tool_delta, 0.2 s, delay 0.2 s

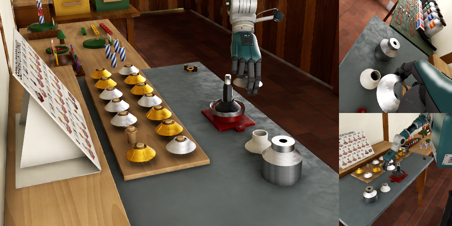R 196 452 1153, -9 100 2, 9 3 -100, 72, tips 16 2 124, 24 91 125, 6 88 125, -10 41 64, -21 39 59. Base. Camera 615, -2 42 91, 100 4 0

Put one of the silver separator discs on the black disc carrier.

R495480491503500536498t499501500i500498500m500499500r500500499l500500500 B500500500
